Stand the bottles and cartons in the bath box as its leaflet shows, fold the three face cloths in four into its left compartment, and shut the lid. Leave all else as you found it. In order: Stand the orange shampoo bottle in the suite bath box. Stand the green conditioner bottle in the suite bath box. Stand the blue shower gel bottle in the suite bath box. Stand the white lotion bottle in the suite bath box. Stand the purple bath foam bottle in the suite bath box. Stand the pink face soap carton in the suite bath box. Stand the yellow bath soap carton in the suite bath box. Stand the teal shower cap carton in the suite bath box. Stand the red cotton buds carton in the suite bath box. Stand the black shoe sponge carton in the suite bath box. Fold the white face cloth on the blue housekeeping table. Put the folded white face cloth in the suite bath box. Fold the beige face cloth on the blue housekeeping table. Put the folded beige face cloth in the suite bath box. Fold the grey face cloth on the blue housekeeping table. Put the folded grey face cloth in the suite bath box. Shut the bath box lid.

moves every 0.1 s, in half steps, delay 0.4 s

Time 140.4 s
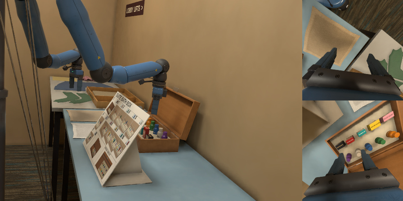C512 R514588600495600500502500600051e451538555 L386593718500600500434500575094e357542644

B516555464
B517559460
B518561458
B518562458
B518561459
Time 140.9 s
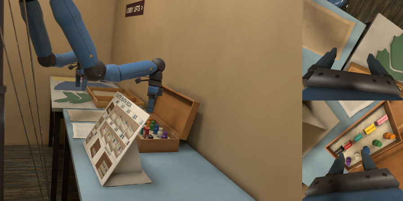C512 R508588606495600501511500599051e443538564 L392593736500600500441500581094e357542662

B517558460
B515553463
B513547468
B511540473
B509531479
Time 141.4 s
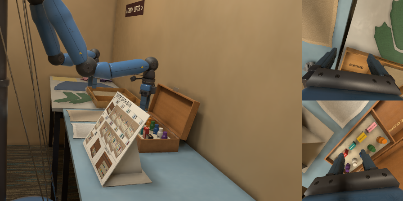C512 R501588614495600501526500597051e429538585 L405593760500600500454500589094e359542694

B506521486
B502510493
hold
hold
hold
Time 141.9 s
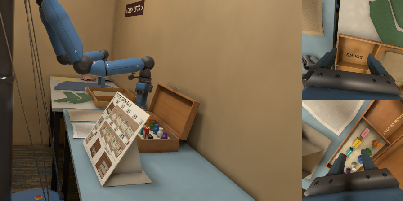C512 R496588622496600501537500593051e422538600 L419594778500600500465500594094e365542718

hold
hold
B500500500
E510501
E534503
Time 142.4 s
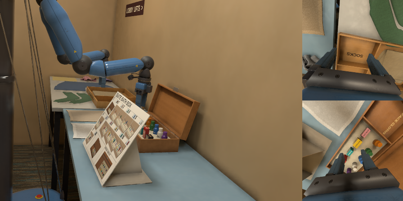C512 R495588621496600502538500593051e421538602 L419593778500600500466500594094e366542720

E567507
E597510
E613511
E612511
E592509
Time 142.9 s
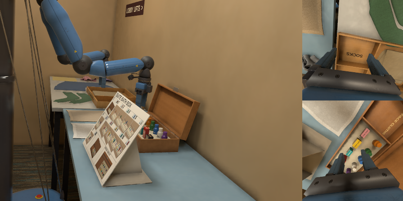C512 R495588622496600502538500593051e421538602 L419593779500600500466500594094e366542720

E559506
hold
hold
hold
hold
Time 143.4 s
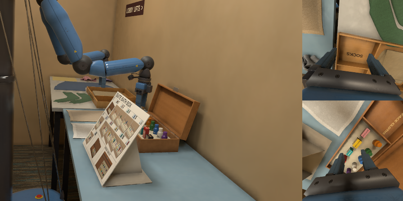C512 R495588622496600502538500593051e421538602 L419593778500600500466500594094e366542719

hold
hold
R492500499500506500500 L505500481500506500500
R481502499500514500500 L509498457500514500493
R468506499498524499500 L516498431500522500500
R460508498499530497500 L521498412500528500488
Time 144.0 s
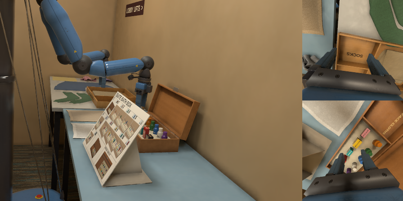C512 R495588622496600502538500593051e421538602 L419593778500600500466500594094e366542719

R458506499499532497500 L522498406500530500500
R460506500498534499500 L522500406500532500487
R460508500498534499500 L524500404498532499500
R458508499499534497500 L525500403498532499495
R457508501499534497500 L525500403498532499500
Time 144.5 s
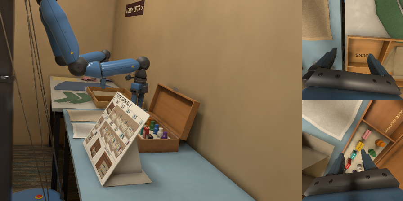C512 R489589622497600502553500585051e414541601 L423593764500600500481500598090e363545712

R457508501498534499500 L525500403498532499496
R458508499498534499500 L523500402500532500500
R458510498500532500500 L522502404500532500496
R460516492500524500500 L513510407498532499500
R464522487500516500500 L505516410498534499500
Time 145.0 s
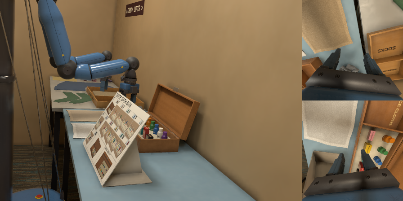C512 R478591622499600501577500563051e402546599 L430593737500600500512500599072e359547702

R468524484500510500500 L497522416498534499500
R468526482500508500500 L492528418498532499496
R469528480500506500500 L490530417500532500500
R468530478500504500500 L490528417500534500497
R468532476500504500500 L488530417498534499500
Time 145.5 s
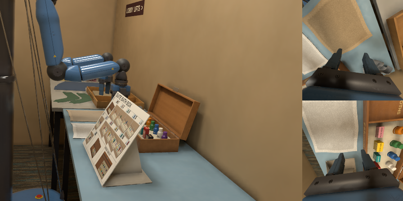C512 R467595620500600500591500541051e391548596 L434595711500600500542500591064e357548696

R470530478500506500500 L490530416498534499500
R469530480500506500500 L490530416498534499500
R470530478500506500500 L490530417499534502495
R470530478500506500500 L490530417499534502500
R471532481 L492532423498532499500
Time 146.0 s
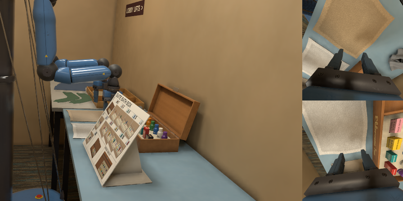C512 R458603614500600500593500536051e381549592 L432603688500600500569500572057e352549692

R476540483498502499500 L496538435498526499500
R482546485498502499500 L501544449498522499500
R489550490500502500500 L507550462498518499500
R492552493 L508552471498514499500
R496544494 L508544479500510500500
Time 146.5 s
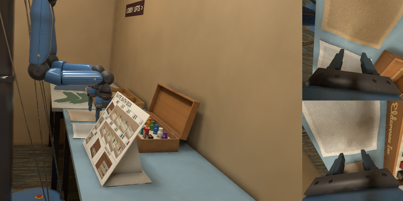C512 R449612609500600500595500531051e372549590 L429612665500600500589500546052e353548689

R495530496 L505530485500508500500
R497514497 L503514491
R498504499
hold
L499500502
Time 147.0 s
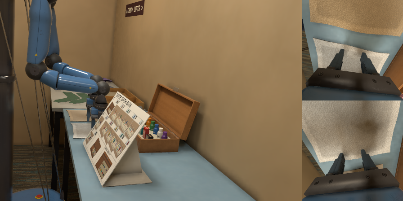C512 R446624606500600500595500530051e370549590 L430624655500600500595500532052e359547685

hold
hold
R500500500 L500502500
R500502500 L500504500
R500506500 L500506500
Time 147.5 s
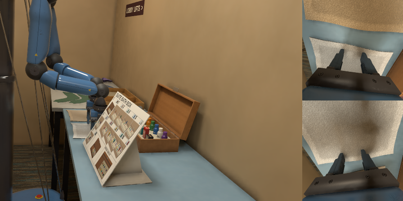C512 R446627605500600500595500530051e370549590 L431627653500600500595500530052e360547684

R500508500 L499508502
R500510500 L499508502
R500508500 L500508500
R500506500 L500508500
R500506500 L500506500
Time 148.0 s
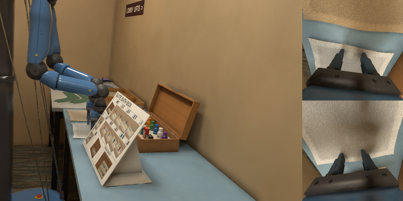C512 R446628605500600500595500530051e370549590 L431628654500600500595500530052e361547684

R500506500
hold
hold
R500506500500500500494 L500506500500500500494
hold
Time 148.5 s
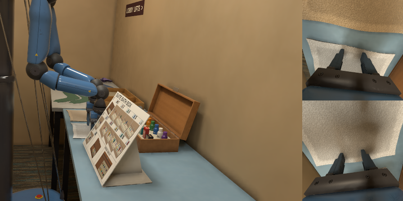C512 R446629605500600500595500530051e371549590 L431630654500600500595500530052e361547684

R500506500502500501494 L500506500500500500494
L500506500500500500497
hold
hold
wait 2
R500506500500500500494 L500506500500500500494
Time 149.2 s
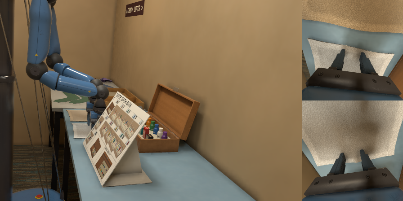C512 R446630605500600500595500530045e371549590 L431630654500600500595500530046e361547684

hold
R498506499500500500497
hold
R498506499499500502494 L499506502500500500494
hold
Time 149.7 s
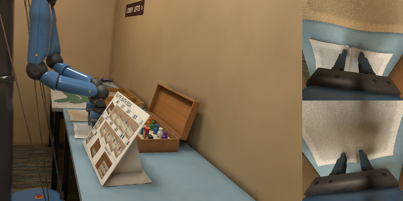C512 R446629605500600500595500530039e371549590 L431630654500600500595500530038e361547684

hold
hold
R500506500500500500494 L499506502500500500494
hold
L500506500499500502497
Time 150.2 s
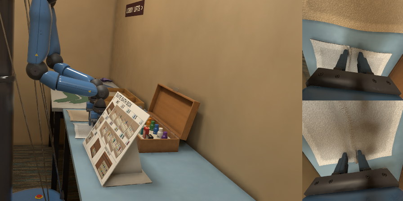C512 R446629605500600500595500530031e371549590 L431630654501600500595499530032e361547684

hold
R498506499500500500494 L499506502500500500494
hold
hold
hold
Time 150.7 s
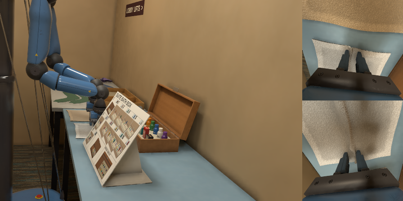C512 R446629605500600500595500530025e371549590 L431630654500600499595500530024e361547684

R498506499499500502494 L497506501502500501494
hold
R500506500500500500497
hold
R499506497499500502496 L499506502499500502495
hold
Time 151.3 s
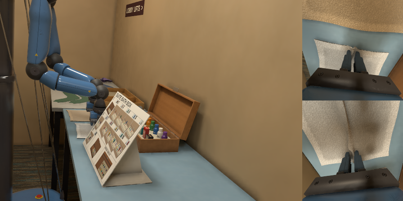C512 R446629606500600500595500530015e371549590 L431630654501600500595499530013e361547684

R498506499499500502497
hold
L499506502502500501497
hold
R497506497500500500497
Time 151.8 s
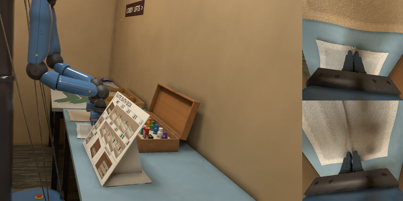C512 R446629606500600500595500530008e371549590 L431630654500600499595500530008e361547684

R497506497500500500504
L497506501500500500497
L497506501500500500504
hold
hold
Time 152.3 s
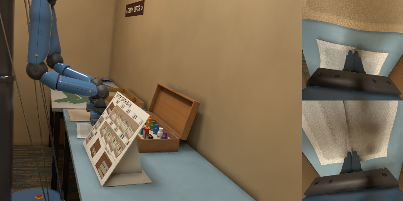C512 R446629606500600500595499530005e371549590 L431630653500600500595500530005e361547684

hold
hold
hold
hold
R498500499 L499500504
